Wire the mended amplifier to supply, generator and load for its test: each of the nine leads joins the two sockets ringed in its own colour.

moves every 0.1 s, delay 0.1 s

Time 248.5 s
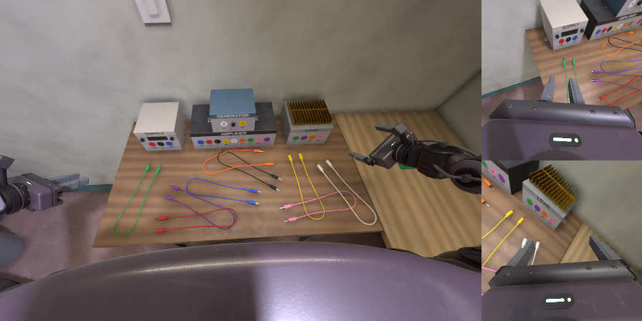C558 R603627352478563575570457557110e629533244 L382624313526570567593500464026e390587198

R505496467490507516500
R504496470491506514500
R503496474492505511500
R502497478493505509500
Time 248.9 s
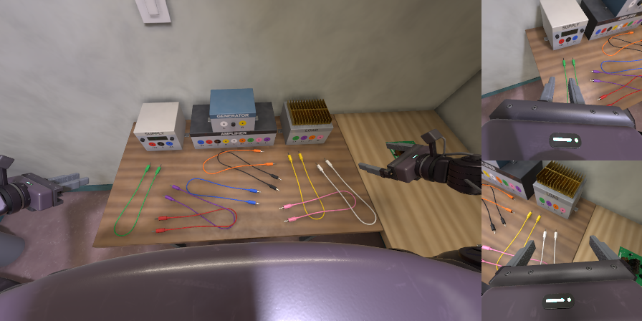C558 R605626337469568567583485553110e625523238 L382624313526570567593500464026e390587199

R501497483495504507500
R501497489497502505500
R501499494498501503500
hold
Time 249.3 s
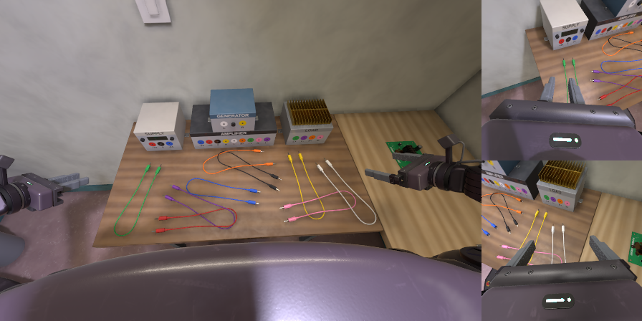C558 R606624329465570563587499549110e623519235 L382624313526570567593500464026e390587199

R500499499
hold
R500499499
hold
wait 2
